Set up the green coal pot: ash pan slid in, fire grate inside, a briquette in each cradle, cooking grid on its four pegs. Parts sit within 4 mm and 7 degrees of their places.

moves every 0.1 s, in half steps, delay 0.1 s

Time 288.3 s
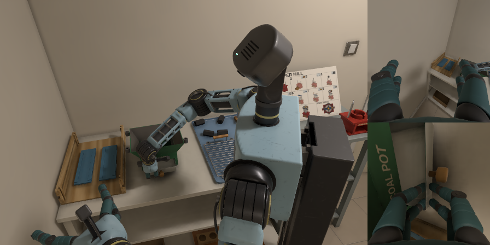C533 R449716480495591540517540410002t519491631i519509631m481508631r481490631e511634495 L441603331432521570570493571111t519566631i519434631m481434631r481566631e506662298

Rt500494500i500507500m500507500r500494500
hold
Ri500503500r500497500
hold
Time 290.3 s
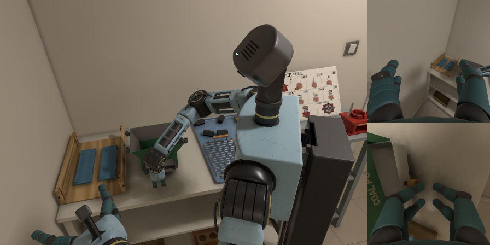C533 R457717470494591540516540410014t519485631i519515631m481515631r481485631e512636496 L441603331432521570570493571111t519566631i519434631m481434631r481566631e506662297

R494500542
R496500542
R496500538
R496498534
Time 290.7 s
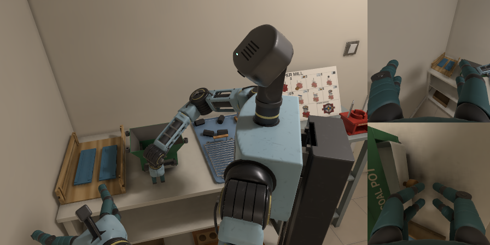C533 R456717476493592540516540410014t519485631i519515631m481515631r481485631e513634498 L441603331432521570570493571111t519566631i519434631m481434631r481566631e506662297

R499498528
R499498520
hold
hold
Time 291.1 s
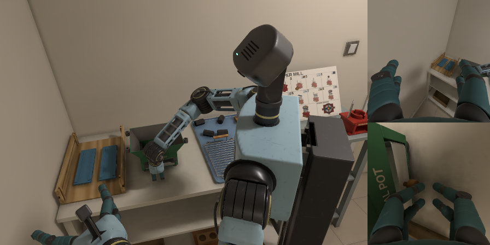C533 R455717480494592540516540410013t519486631i519515631m481515631r481485631e514634499 L441603331432521570570493571111t519566631i519434631m481434631r481566631e506662297

Rt500497501
hold
Rt500496501
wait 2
R502498496t500496501
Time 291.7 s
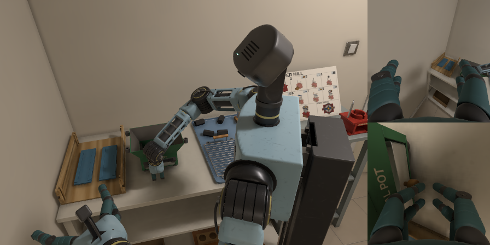C533 R455717480494591540516540410013t519486631i519515631m481515631r481485631e514634499 L441603331432521570570493571111t519566631i519434631m481434631r481566631e506662297

R505494488
R505484478t500496501
R508468470
R508442470t500501500
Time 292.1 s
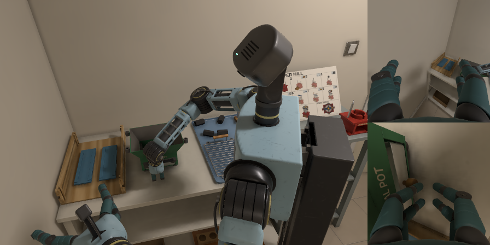C533 R456715477493591540516540410017t519482632i519515631m481515631r481485631e514633499 L441603331432521570570493571111t519566631i519434631m481434631r481566631e506662297

R507418476t500502499
R505392488
R504372498
R507364510500500502500t500501500
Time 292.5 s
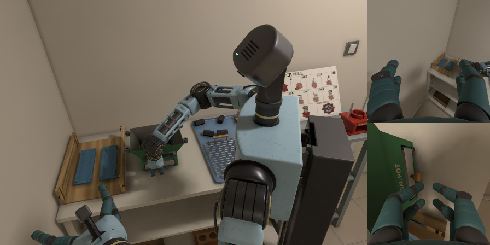C533 R456699474493592540516540410015t519484631i519515631m481515631r481485631e514627502 L441603331432521570570493571111t519566631i519434631m481434631r481566631e506662297

R515366527t500499500i500502500m500502500r500498500e526438535
R525382551500500504500e544440546
R536400576502500506500
R547426601502498508500
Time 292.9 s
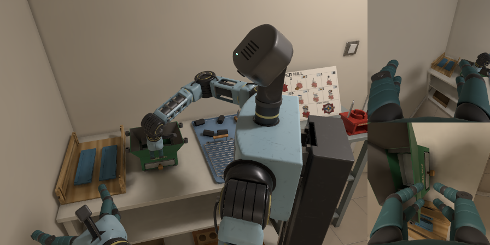C533 R459679480490591540515541410018t519483631i519517631m481517631r481483631e521617509 L441603331432521570570493571111t519566631i519434631m481434631r481566631e506662298

R558450617501498510500
R568472626501498510500
R576486626501498510500
R582494626501498510500
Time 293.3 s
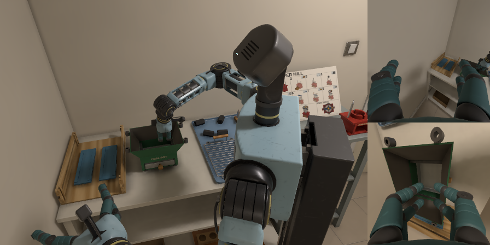C533 R469673500484590540514542410018t519483631i519517631m481517631r481483631e541614520 L441603331432521570570493571111t519566631i519434631m481434631r481566631e506662298

R586496623501500510500
R592498617502500508500
R596500613500500506500
R603504607498498506500
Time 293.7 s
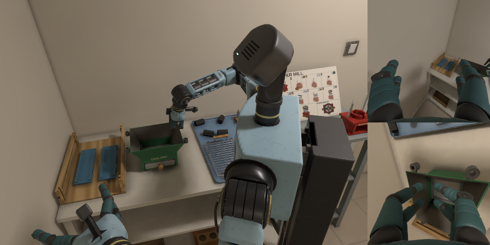C533 R483672520479589540513543410018t519483631i519517631m481517631r481483631e566616524 L441603331432521570570493571111t519566631i519434631m481434631r481566631e506662297

R607508604
R613518594496500502500
R616528588494500500500e622506456
R620536578492500498500e611508450
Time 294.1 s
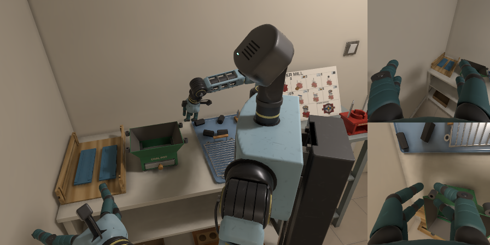C533 R501675536477590537513540409018t519483631i519517631m481517631r481483631e589616519 L441603331432521570570494571111t519566631i519434631m481434631r481566631e506662297

R622542572492500496500e599508447
R625544565490500493500e589502447
R629546557488502491500e575500448
R632546549487502489500e563498451
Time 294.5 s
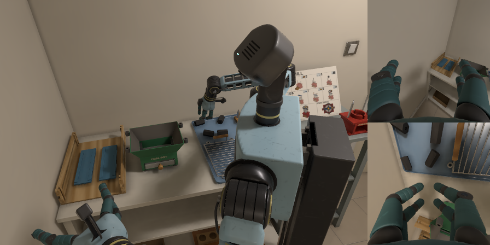C533 R521682547480593532514535407018t519483631i519517631m481517631r481483631e605617510 L441603331432521570570494571111t519566631i519434631m481434631r481566631e506662297

R634546541487502487500e559494451
R634544533485500485500e550492455
R637544527485500485500e542490458
R639544521483502483500e534492464
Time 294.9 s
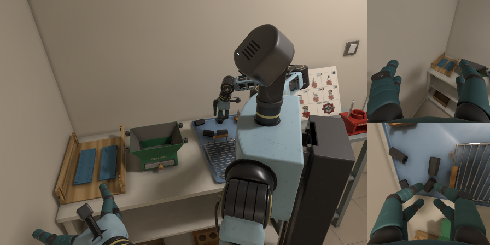C533 R543690553487596524516526405018t519483631i519517631m481517631r481483631e613616502 L441603331432521570570494571111t519566631i519434631m481434631r481566631e506662297

R639542515483502481500e530492467
R640542509483502481500e524492471
R640542503483502479500e521490473
R640540497483502479500e519492475
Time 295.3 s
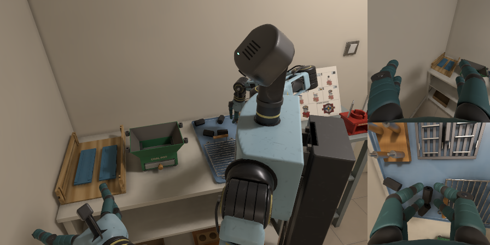C533 R567698555497599514517514403018t519483631i519517631m481517631r481483631e618615497 L441603331432521570570494571111t519566631i519434631m481434631r481566631e506662297

R637540493483502479500e513494483
R623540490483500481500e509498488
R605540489487500485500
R575534490491500489500
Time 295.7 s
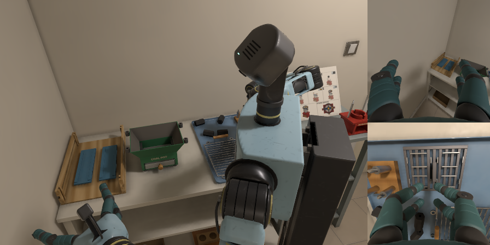C533 R588705554507600504518503402018t519483631i519517631m481517631r481483631e620614494 L442603331432521570570494571111t519566631i519434631m481434631r481566631e506662297

R546526494494500492500
R522514497
hold
hold
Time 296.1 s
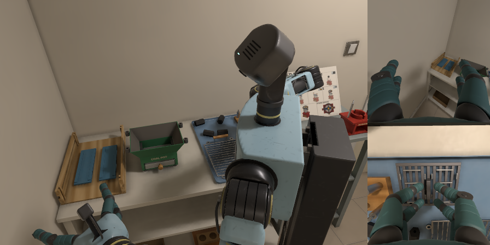C533 R594708553510599502518500402018t519483631i519517631m481517631r481483631e620614495 L442603331432521570570494571111t519566631i519434631m481434631r481566631e506662297

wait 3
R498500498
R496500498
hold
hold
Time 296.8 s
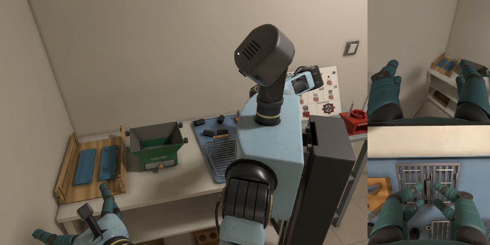C533 R593708553510599502518500402018t519483631i519517631m481517631r481483631e620614495 L442603331432521570570494571111t519566631i519434631m481434631r481566631e506662297

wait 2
R500504500
R500510500
R500520500
R500528500
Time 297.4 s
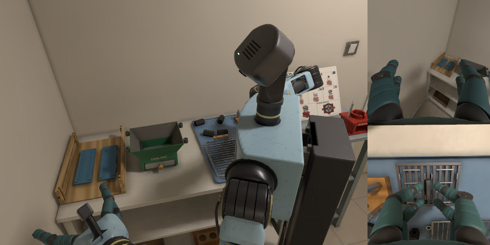C533 R593709553510599502518500402018t519483631i519517631m481517631r481483631e619615495 L442603331432521570570494571111t519566631i519434631m481434631r481566631e506662297

R500534500
R500536500
R500530500
R500520498
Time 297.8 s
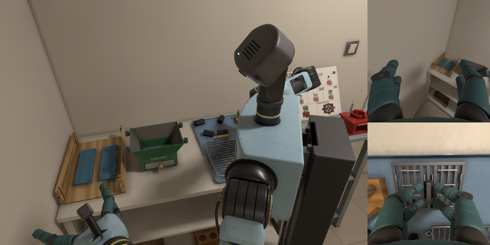C533 R593715553510599502518500402018t519483631i519517631m481517631r481483631e618616498 L441603331432521570570494571111t519566631i519434631m481434631r481566631e506662297

R500510498
Re500508500
hold
R500500500
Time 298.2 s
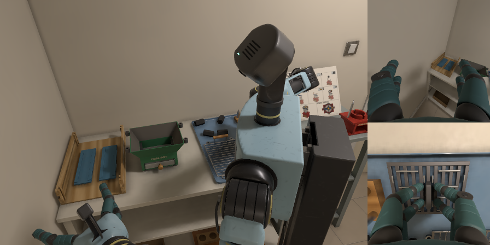C533 R593717553510599502518500402018t519483631i519517631m481517631r481483631e617617498 L441603331432521570570494571111t519566631i519434631m481434631r481566631e506662298

hold
Rt500504500i500496500m500496500r500505500
hold
Rt500504500i500496500r500505500
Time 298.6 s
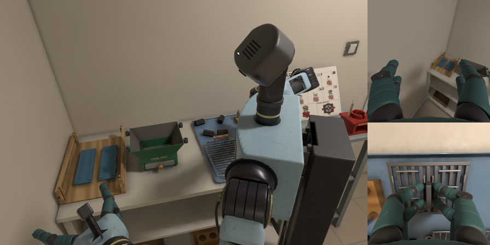C533 R593717553510599502518500402013t519486631i519515631m481515631r481486631e617617498 L441603331432521570570494571111t519566631i519434631m481434631r481566631e506662298

Rt500504500i500496500m500496500r500505500
Rt500504500i500496500m500496500r500505500
Rt500504500i500496500r500501500
Rt500505498i500492497m500493497r500508496
Rt500516491i500475486m500476486r500526485
Rt500526484i500462472m500463473r500538472
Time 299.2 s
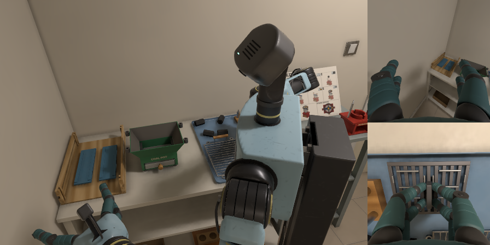C533 R593717553510599502518500402006t519490631i519511631m481512631r481490631e617617498 L441603331432521570570494571111t519566631i519434631m481434631r481566631e506662298

Rt500528481i500459467m500460468r500541467
Rm500461469r500540468
R500492498t500526483
R500486498
R496470498500498500500
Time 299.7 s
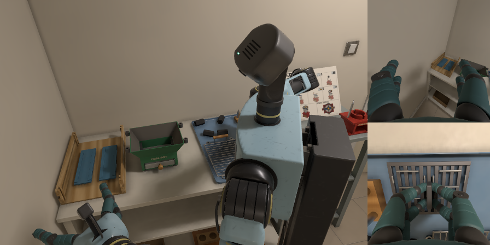C533 R593717553510599502518500402003t519491630i519510630m481510630r481491630e618617498 L442603332432521570570494571111t519566631i519434631m481434631r481566631e506662298

R490450495500496500500
R473430489500490500500e513476481
R453412482500486502500e513474481
R429406474500478502500e509476486
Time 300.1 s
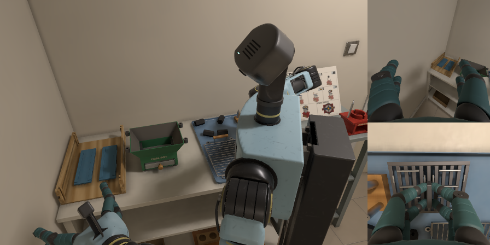C533 R590707552510599502522500402003t519491629i519511630m481511630r481491630e619614495 L442602332431521570570494571111t519566631i519434631m481434631r481566631e506662298

R409410469500470502500e502478494
R392420464498464502500e494484508
R382430462498462502500e485492519
R376436460498460502500e476498531
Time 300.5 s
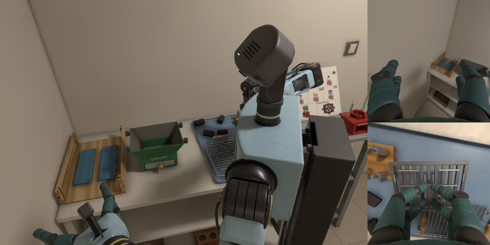C533 R574694547509600503539500408003t519491629i519511630m481511630r481491630e619611496 L442602332431521570570494571111t519566631i519434631m481434631r481566631e506662297

R372440457498460502500e470502539
R370442457498458502500e462506546
R372442457498458502500
R372442457500458502500
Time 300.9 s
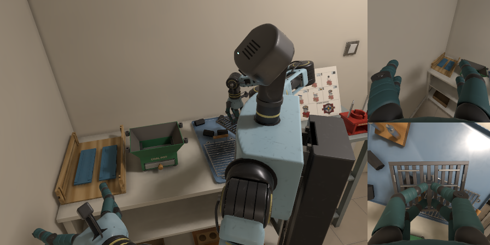C533 R552685541507600504560499420003t519491629i519511630m481511630r481491630e613611503 L441603332431521570570494571111t519566631i519434631m481434631r481566631e506662298

R374442457500458504500
R374444457500458502500
R374444457500458502500
R372450455500458502500
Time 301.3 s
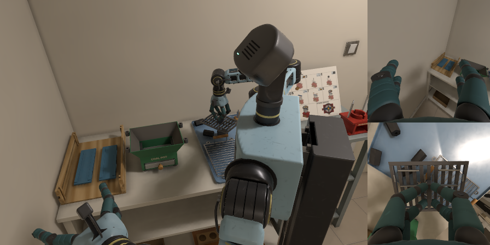C533 R531677535506600506577499436003t519491629i519510630m481511630r481491630e602612512 L441603332432521570570494571111t519566631i519434631m481434631r481566631e506662297

R370456455500458502500
R368466455500458502500
R368476455500458502500
R366484455500456502500
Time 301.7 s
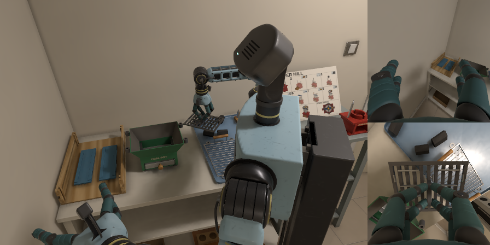C533 R509671528504600507590499457003t519491629i519510630m481511630r481491630e584615521 L441603332432521570570494571111t519566631i519434631m481434631r481566631e506662297

R366488453502456502500
R366492453502456502500e369508513
R366494453502456502500e370502503
R366494455502456502500
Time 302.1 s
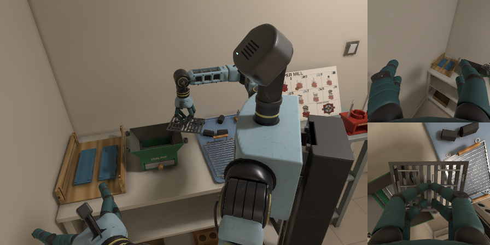C533 R487671521502600508598499481003t519491629i519510630m481511630r481491630e562617524 L441603332432521570570494571111t519566631i519434631m481434631r481566631e506662298

R368494455504456502500
R372498457504456502500t500525484i500459466m500460468
R380504460504460502500
R400518467504466502500
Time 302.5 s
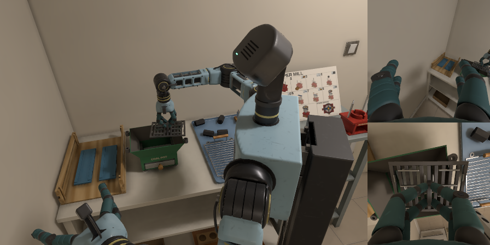C533 R465671514500600509600499506003t519491629i519510630m481510630r481491630e541617520 L441603332431521570570494571111t519566631i519434631m481434631r481566631e506662298

R425536474502474502500
R455556484502484502500
R480570493
R496574500
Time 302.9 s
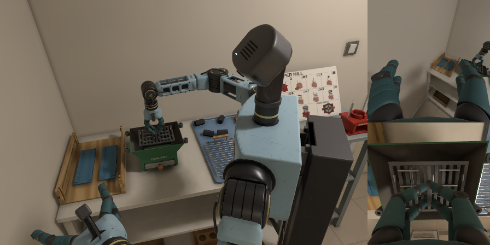C533 R454680510499600510599499517003t519491629i519510630m481510630r481491630e531620516 L441603331432521570570493571111t519566631i519434631m481434631r481566631e506662298

R502570502
R504554502
R504536500
R504516500
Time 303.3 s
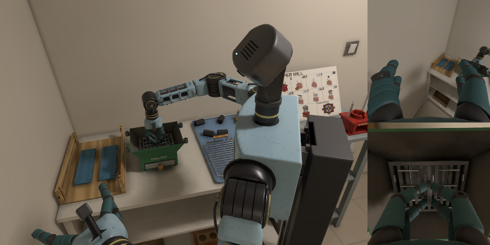C533 R454690511498599510598500517003t519491629i519510630m481510630r481491630e530624515 L441603332432521570570494571111t519566631i519434631m481434631r481566631e506662298

hold
hold
hold
hold
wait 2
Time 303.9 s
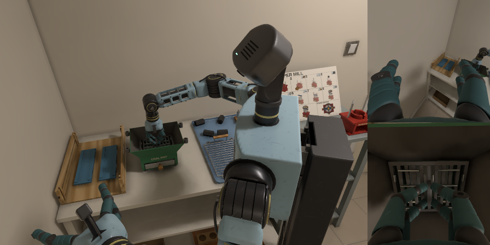C533 R454692511498599510598500517003t519491629i519510630m481510630r481491630e530625515 L441603332432521570570493571111t519566631i519434631m481434631r481566631e506662298

R506492498
hold
hold
hold
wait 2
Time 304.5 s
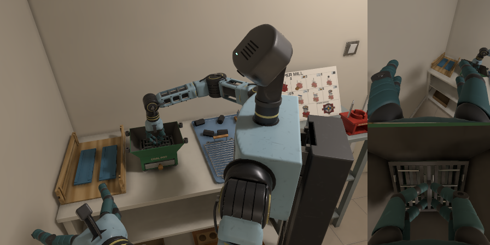C533 R454691511498599510598500517003t519491629i519510630m481510630r481491630e531625515 L441603331432521570570493571111t519566631i519434631m481434631r481566631e506662298

hold
R502494498498498500500
R502494500
R502500500
R502506500
R502510498
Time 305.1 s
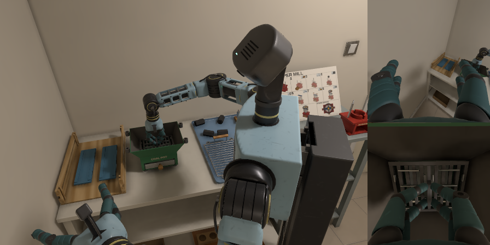C533 R454692511498600509598500518003t519491629i519510630m481510630r481491630e531625515 L441603331432521570570494571111t519566631i519434631m481434631r481566631e506662298

R502510498500500500500t500524485i500459465r500539469
R504508498
R504504498
hold
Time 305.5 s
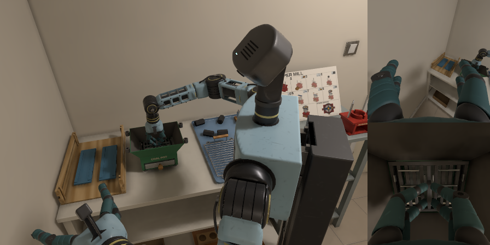C533 R454695511498600509598500518003t519491629i519510630m481510630r481491630e530626514 L441603331432521570570494571111t519566631i519434631m481434631r481566631e506662298

hold
R502500498t500519490i500466476m500468478r500532479
R502500500500500500500t500507497i500487494m500488495r500512495
Rt500499500i500501500m500501500r500499500
Rt500497500i500503500m500503500r500497500
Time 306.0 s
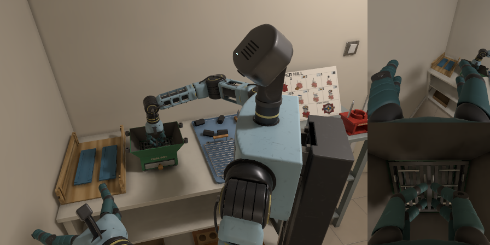C533 R454695511499600509598500518006t519490630i519512631m481512630r481490631e530626514 L441603331432521570570494571111t519566631i519434631m481434631r481566631e506662298

Rt500496500i500504500m500504500r500496500
hold
Rr500497500
Rt500498500i500502500r500497500
Rt500497501m500501500r500497500
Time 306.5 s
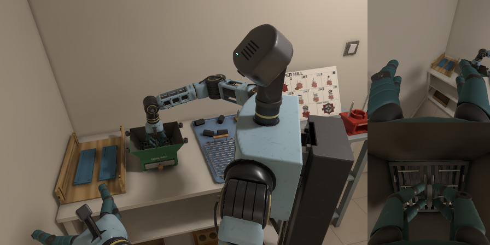C533 R454695511499600509598500518014t519486630i519516631m481516630r481485631e530626514 L441603331432521570570493571111t519566631i519434631m481434631r481566631e506662298

R504492498m500502500r500497500
R502482498t500498501i500501500m500502501
R502456500
R504432502500502500500
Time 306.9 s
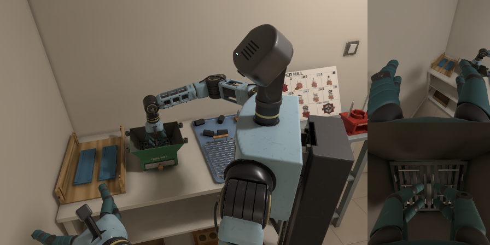C533 R454692511499600509598500518018t519483631i519517631m481517631r481483631e531625515 L441603331432521570570493571111t519566631i519434631m481434631r481566631e506662298

R508410504502506502500
R515402511502514504500t500494500i500506500m500506500r500494500
R529416524506530508500t500487500i500513500m500512500r500487500
R546440538509548512500
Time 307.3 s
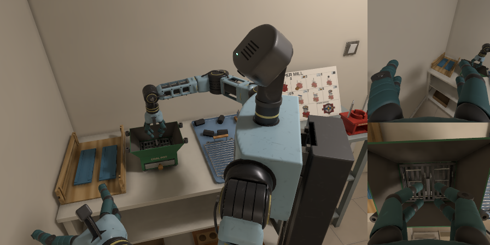C533 R456678512497599511599502511029t519477631i519522631m481523631r481478631e534620517 L441603331432521570570493571111t519566631i519434631m481434631r481566631e506662298

R560464549511562517500e571478530
R569478558511572521500r500497500e583484528
R573488562511578525500
R575492562509580528500
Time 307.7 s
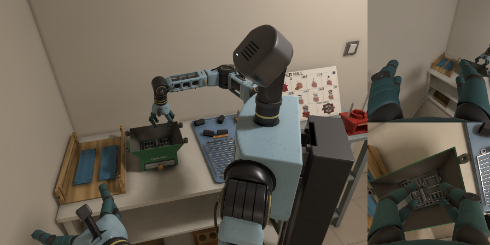C533 R466673521491598519595514474044t519470631i519530631m481530631r481470631e547617522 L441603331432521570570493571111t519566631i519434631m481434631r481566631e506662297

R575494564506580530500
R577496564504580530500
R577498564502580532500
R579498566500580534500
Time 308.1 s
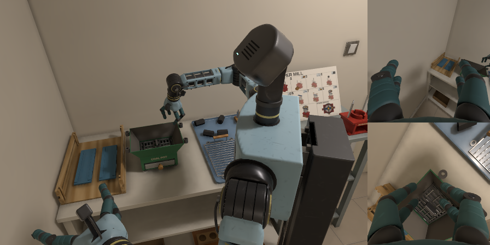C533 R478672532485595528570530435044t519470631i519530631m481530631r481470631e563617524 L441603331432521570570493571111t519566631i519434631m481434631r481566631e506662298

R579500566496580536500
R579502566494582536500
R581508568490582536500
R581516568488582537500
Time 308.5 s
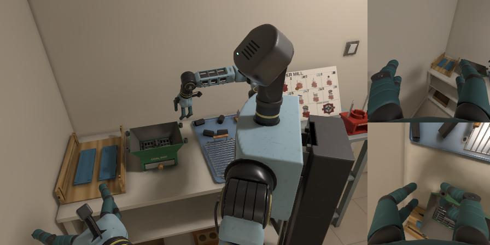C533 R491673543480592534526538411044t519470631i519530631m481530631r481470631e578616522 L441603331432521570570494571111t519566631i519434631m481434631r481566631e506662298

R581526568484580537500
R583534568482580537500
R582540570478580535500
R582546570476582535500e551498479
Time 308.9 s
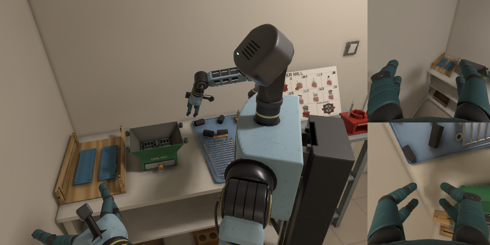C533 R504678555476591535476529407044t519470631i519530631m481530631r481470631e590614519 L441603331432521570570494571111t519566631i519434631m481434631r481566631e506662298

R580548570472582533500
R580548570470580531500
R578546570468580528500
R580546570467580526500
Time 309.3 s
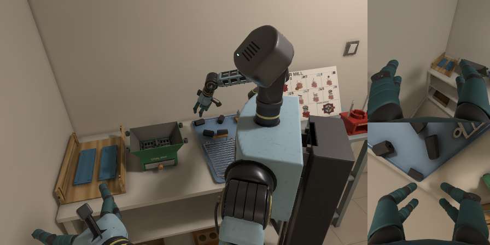C533 R517686567475592531433506426044t519470631i519530631m481530631r481470631e596614516 L441603331432521570570494571111t519566631i519434631m481434631r481566631e506662297

R579546568465580524500
R579546568465578522500
R577544568465578520500
R577544568463578518500
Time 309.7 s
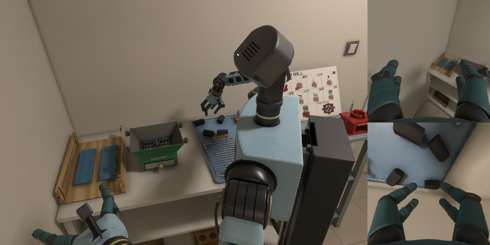C533 R530694578474594523408484464044t519470631i519530631m481530631r481470631e595614516 L441603332432521570570494571111t519566631i519434631m481434631r481566631e506662297

R577544566461578514500
R575546564461576512500
R565546557466570508500
R556546549472558505500
